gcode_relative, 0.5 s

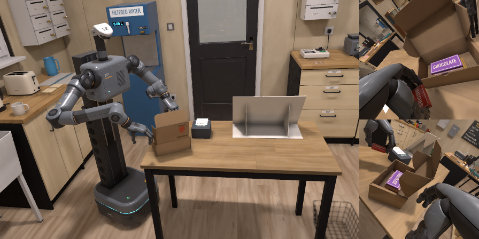R 535 -262 946, -6 8 -100, 78 62 0, 68, tips 17 4 124, 27 89 125, 6 89 125, -16 89 121. L 511 62 929, 0 0 -100, -98 22 0, 50, tips 16 -14 123, 27 -80 125, 6 -81 124, -15 -75 121. Base. Camera 1503 -1241 1725, -52 73 -44, 83 54 -8

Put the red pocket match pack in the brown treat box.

T1 G91 G1 X0.0 Y0.0 Z0.0 A0.0 B0.0 C0.0 S68.5
T2 G91 G1 X35.6 Y-88.6 Z-0.6 A0.1 B-0.2 C-20.0 S34.8
